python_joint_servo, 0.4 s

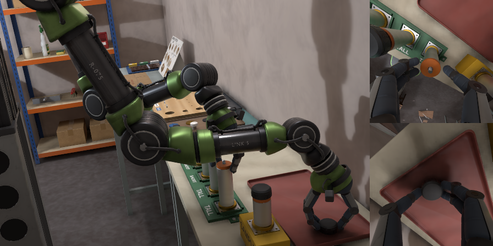R joints 17 16 75 -13 -54 -159, 600 -399 864, -2 2 -100, -83 56 3, 35, tips 0 -26 144, 12 27 146, -12 25 146. L joints -49 17 93 13 -74 159, 425 -200 980, 0 3 -100, 34 -94 -3, 47, tips 0 32 145, 12 -32 146, -12 -32 146. Torso joints 729. Base. Camera 68 -1099 1439, 27 91 -33, 94 -31 -10
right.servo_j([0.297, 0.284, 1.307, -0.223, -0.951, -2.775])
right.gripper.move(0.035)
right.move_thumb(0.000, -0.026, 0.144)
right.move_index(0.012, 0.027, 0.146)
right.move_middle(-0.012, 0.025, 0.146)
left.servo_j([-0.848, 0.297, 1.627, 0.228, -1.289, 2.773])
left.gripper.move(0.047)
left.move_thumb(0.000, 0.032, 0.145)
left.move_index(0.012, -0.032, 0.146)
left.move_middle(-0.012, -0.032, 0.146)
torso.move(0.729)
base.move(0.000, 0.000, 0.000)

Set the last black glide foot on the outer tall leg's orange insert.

right.servo_j([0.279, 0.241, 1.443, -0.222, -1.045, -2.779])
right.gripper.move(0.020)
right.move_thumb(0.000, -0.011, 0.140)
right.move_index(0.012, 0.013, 0.142)
right.move_middle(-0.012, 0.011, 0.142)
left.servo_j([-0.836, 0.311, 1.712, 0.224, -1.387, 2.793])
left.move_thumb(0.000, 0.033, 0.146)
left.move_middle(-0.012, -0.033, 0.146)
